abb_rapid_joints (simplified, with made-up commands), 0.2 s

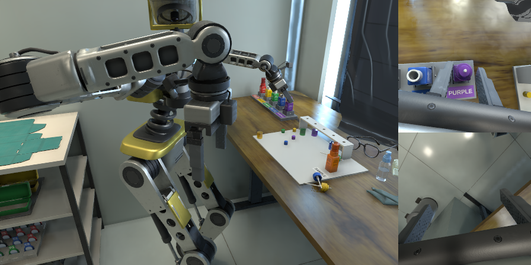R joints 33 101 -15 128 -71 99 -146, 282 -370 287, 0 0 -100, 0 100 0, 110. L joints 118 121 -130 114 -124 49 27, 329 552 96, 54 20 -81, 36 -93 1, 38. Torso joints 387. Base. Camera 451 -810 569, -36 82 -44, 92 38 -3
T_ROB_R: MoveAbsJ [33.3,101.2,-14.9,127.6,-70.9,98.9,-145.5], v10, fine, tool0;
T_ROB_R: g_MoveTo 110.0;
T_ROB_L: MoveAbsJ [118.4,121.0,-130.2,113.6,-124.2,49.2,26.6], v10, fine, tool0;
T_ROB_L: g_MoveTo 37.6;
Set_torso [386.7];
Set_base [0.0,0.0,0.0];

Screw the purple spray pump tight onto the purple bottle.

T_ROB_R: MoveAbsJ [33.2,101.1,-14.7,127.6,-70.9,99.0,-145.5], v10, fine, tool0;
T_ROB_L: MoveAbsJ [124.8,115.3,-135.7,114.9,-132.9,64.3,54.5], v150, fine, tool0;
Set_base [-0.1,-0.1,0.0];
